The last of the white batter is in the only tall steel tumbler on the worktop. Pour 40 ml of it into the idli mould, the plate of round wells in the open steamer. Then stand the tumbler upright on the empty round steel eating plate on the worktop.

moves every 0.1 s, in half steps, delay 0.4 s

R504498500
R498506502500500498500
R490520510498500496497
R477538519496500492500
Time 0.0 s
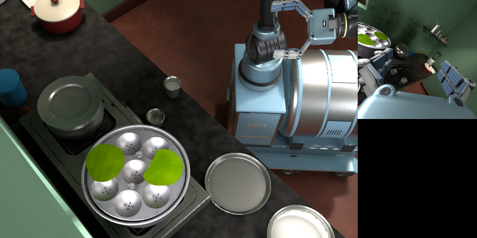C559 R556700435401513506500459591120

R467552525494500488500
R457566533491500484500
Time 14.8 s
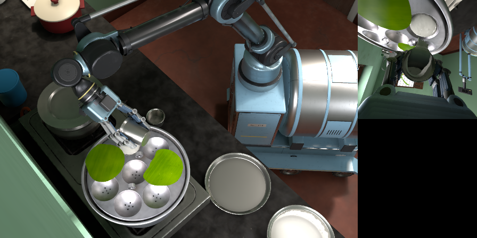C559 R460746381567563460551500586058

hold
hold
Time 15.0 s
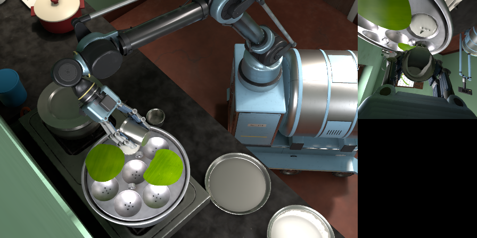C559 R460746381567563460551500586058

R506502498506500512500
R510506496513500524500
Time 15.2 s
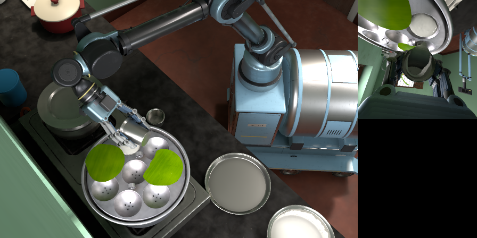C559 R460746381567563460551500586058

R514506494517500531500
R512508494519500531500
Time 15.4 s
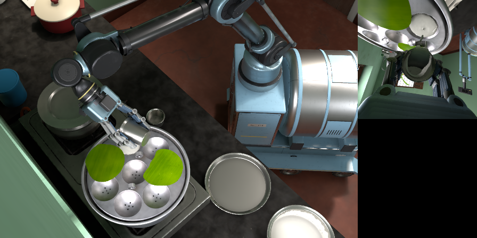C559 R460746381567563460551500586058

R510504496519500531500
R510498496519500531500
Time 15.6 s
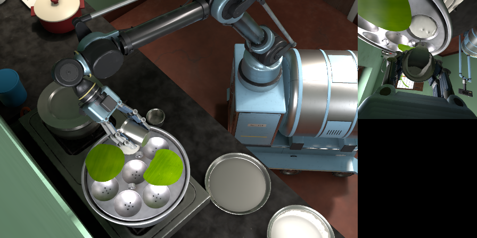C559 R461747381562569463551500586058

R510492496517500531500
R510490496517500529500
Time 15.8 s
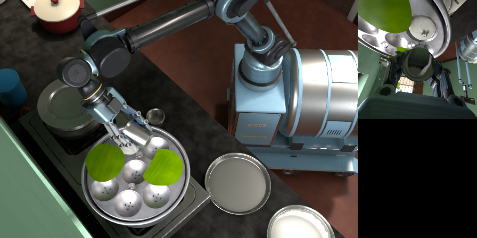C559 R462748380554578468551500586058

R508490498517500529500
R504488498519500531500
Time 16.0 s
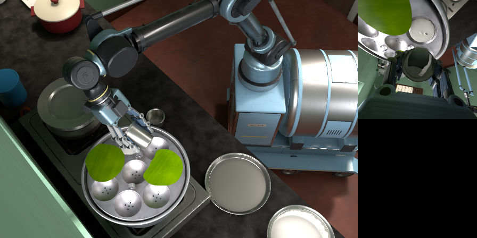C559 R462749380545585473551500586058

R504490498517500529500
R504492498517500527500
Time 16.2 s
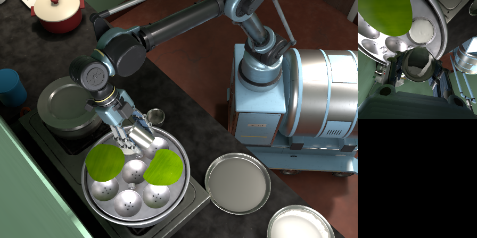C559 R463748380536591479551500586058

R504494500513500522500
R504494500511500518500
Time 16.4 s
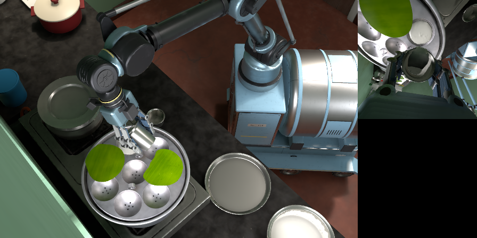C559 R463747380526595485551500586058

hold
R502496498
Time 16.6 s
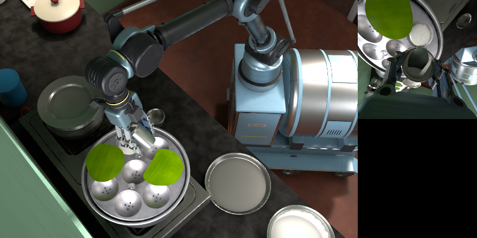C559 R463746379516598490551500586058

hold
hold
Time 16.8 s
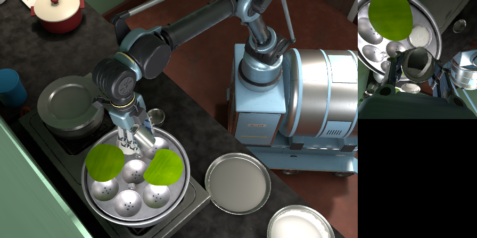C559 R463746380510599494551500586058

hold
hold
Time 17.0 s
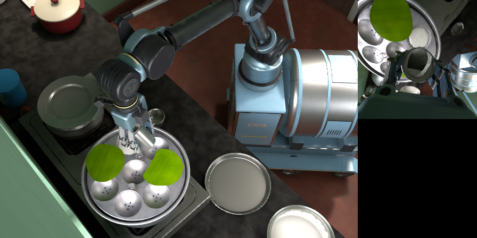C559 R463746379509600495551500586058

R504500502
hold
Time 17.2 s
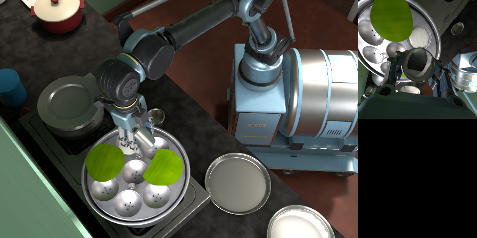C559 R463746379509599495551500586058

hold
hold
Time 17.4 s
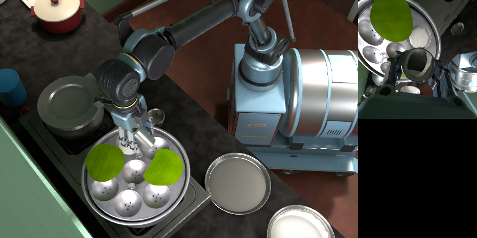C559 R463746379509599495551500586058

hold
hold
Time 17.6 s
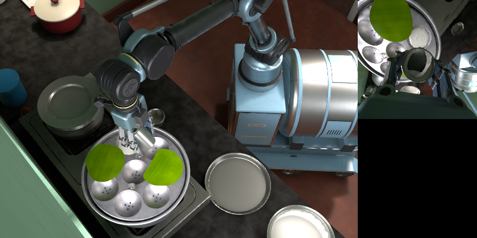C559 R464746380509599495551500586058

hold
R502498500500500502500
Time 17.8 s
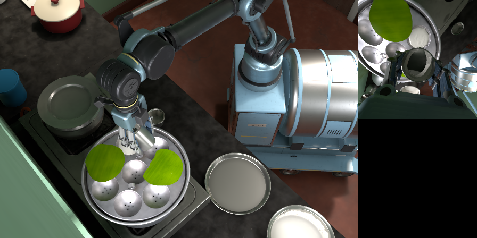C559 R464746380509599495551500586058

R502496500504500506500
R506494500508500512500
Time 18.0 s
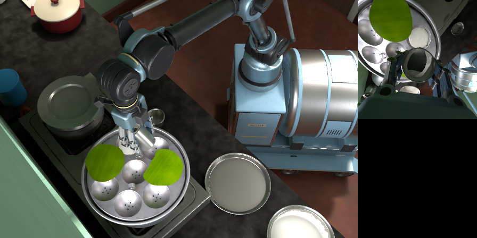C559 R464746380509599495551500586058

R512492498511500520500
R520488497515500526500
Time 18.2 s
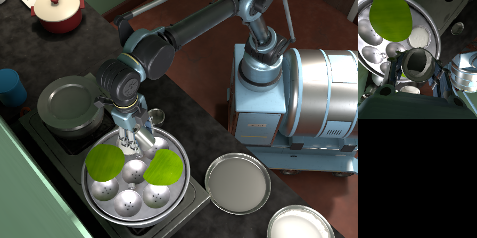C559 R463746380508600495551500586058

R530484497517498529500
R542482493519496531500
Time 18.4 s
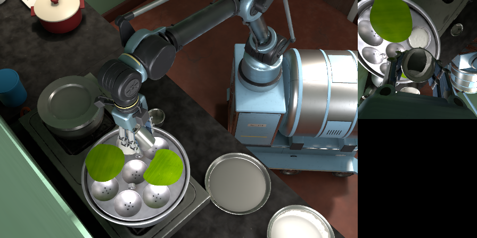C559 R464746380505600498551500586058

R556478492519494533500
R568478492517492531500
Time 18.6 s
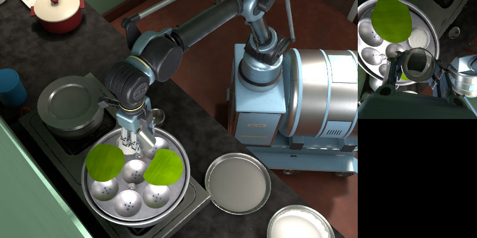C559 R465745380496600502551500586058

R578480491515488532500
R584484491515482530500
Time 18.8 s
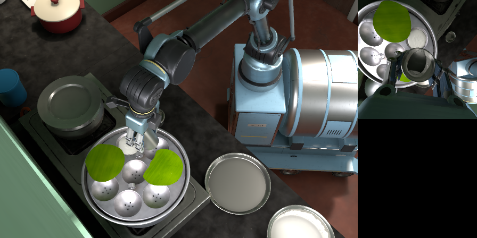C559 R469743379485599509550500587058

R590490491515478528500
R590496493511476526500
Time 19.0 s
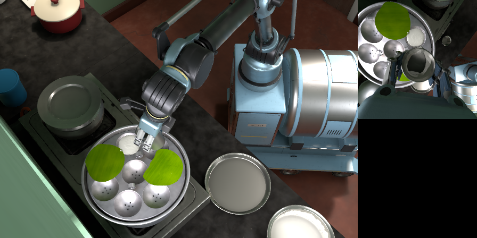C559 R475741378474595514548500588058

R590500493509474524500
R588500493507472520500
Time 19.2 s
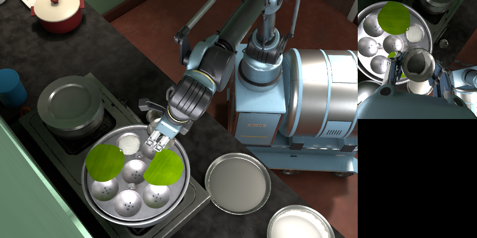C559 R483740377462591517542501591058

R588500491505470516500
R588502493502468514500
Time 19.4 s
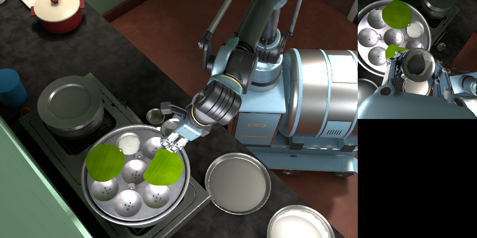C559 R492740377452586517534500594058

R590506493500466508500
R592512493500464502500
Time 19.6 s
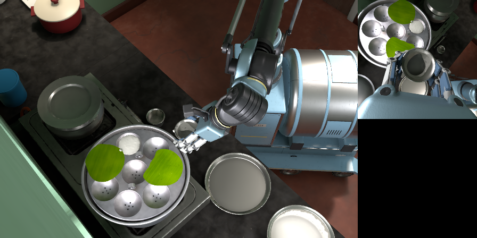C559 R501740376444581514525500597058

R590524493500462498500
R584536493500462498500
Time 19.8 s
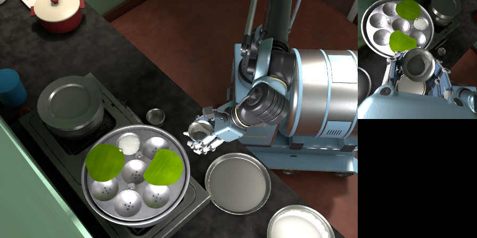C559 R510740375438578508513500599058

R574552494500462498500
R566566496500462498500
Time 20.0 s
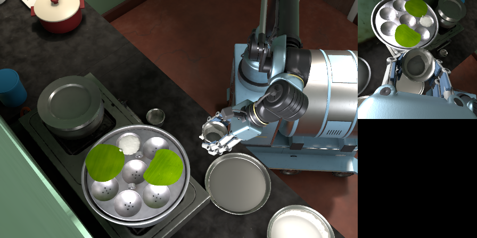C559 R519741375436577500501500600058

R554580498500462498500
R542590501500464498500
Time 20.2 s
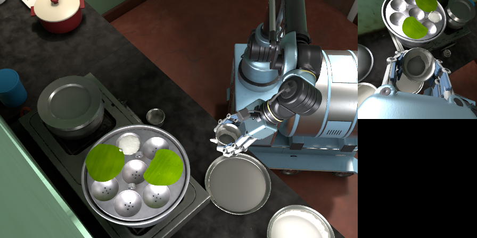C559 R528745374437577492487500599058

R528600503500466498500
R520604503500468498500
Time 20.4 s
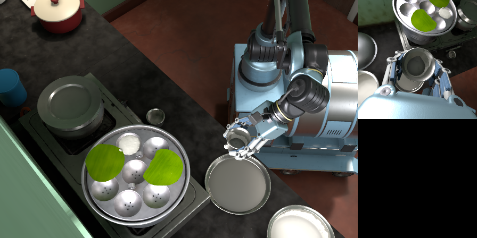C559 R534752373438577483474500596058

R510606504500470498500
R504606504500476498500
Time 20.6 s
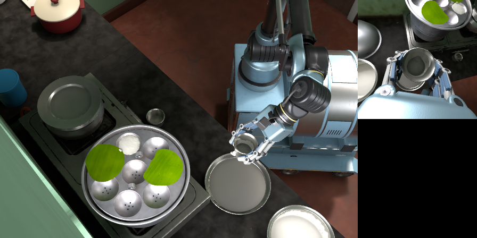C559 R539761373441577476461500592058

R500602504500482498500
R502596504502488498500
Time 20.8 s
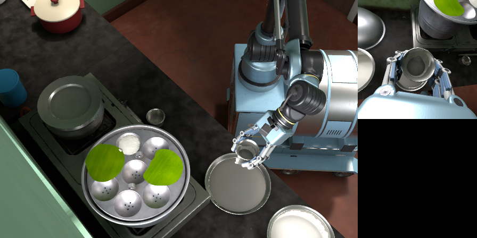C559 R541772374444577469451500587058

R502582502502492498500
R502568502
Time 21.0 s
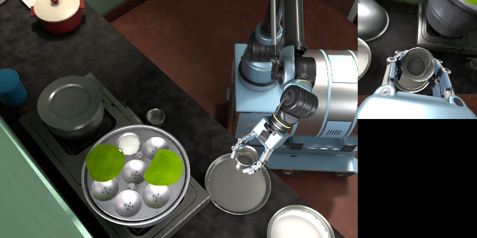C559 R541784374448577463443500582058

R502554502
R504540500
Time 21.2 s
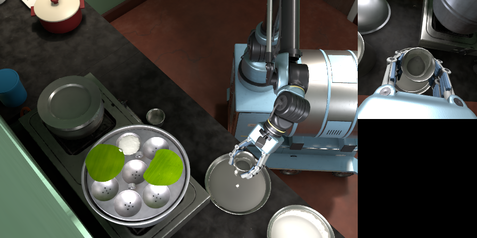C559 R541794374450577461439500579058

R504522500
hold
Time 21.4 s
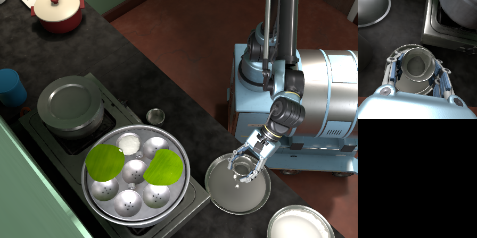C559 R541802374451577460437500578058

hold
hold
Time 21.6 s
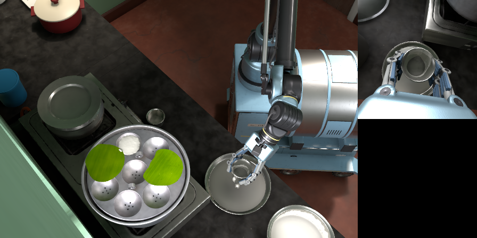C559 R541806374451577460438500578058

hold
hold
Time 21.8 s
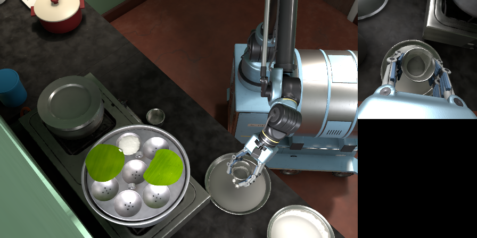C559 R541807375451578460438500578058

R502498500500500502500
hold
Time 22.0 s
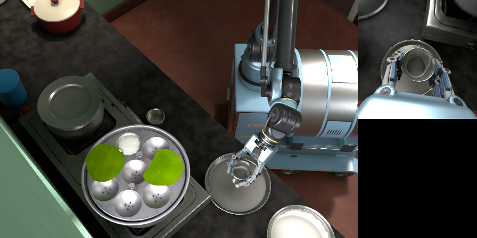C559 R541807375451578461438500578058

R502508500
R502526500
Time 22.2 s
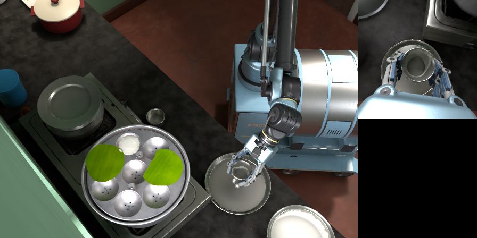C559 R541807375451578461438500578058

R502538498
R502540498
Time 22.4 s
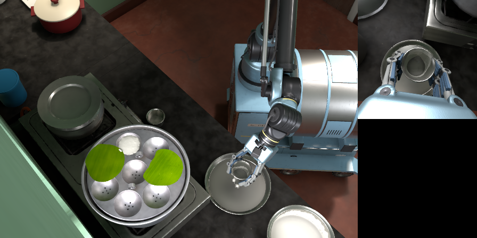C559 R541807375450577461438500578058

R502536500500498500500
R502530502
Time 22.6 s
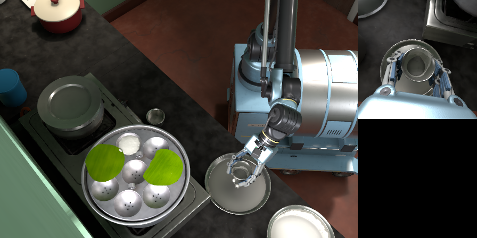C559 R541810375450577460438500578058

R502524500
R502516500
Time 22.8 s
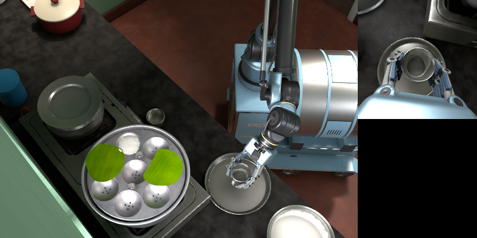C559 R541814374450577460438500578058

R502510500
hold
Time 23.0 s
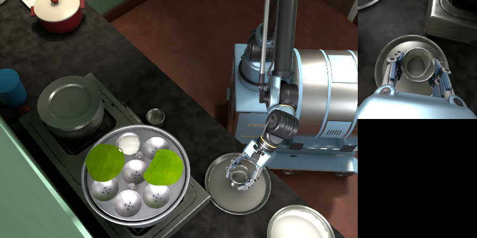C559 R541818374450577460437500578058

hold
hold
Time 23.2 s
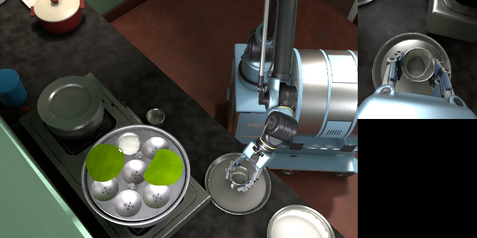C559 R541820374451577460437500578058

R502502500500500500514
hold
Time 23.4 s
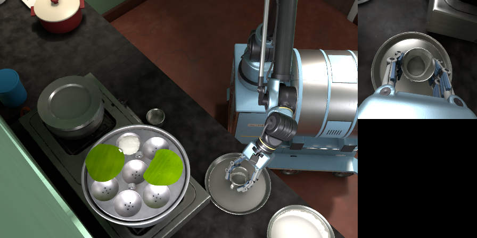C559 R541820374450577460437500578058

hold
hold
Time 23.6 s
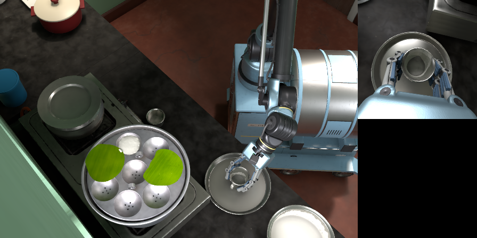C559 R541820374450577460437500578058

R504498498502500500519
hold
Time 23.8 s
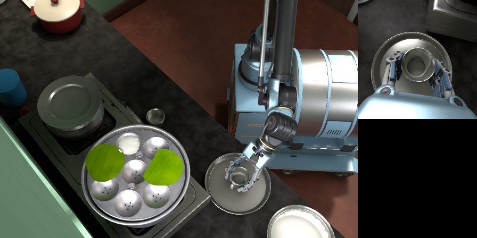C559 R541820375450577459437500578075

R502498500
hold
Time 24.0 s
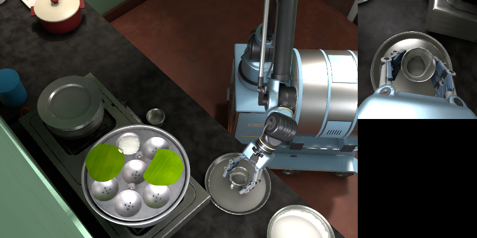C559 R540820375451577460437500578076

R502498500500500500509
hold
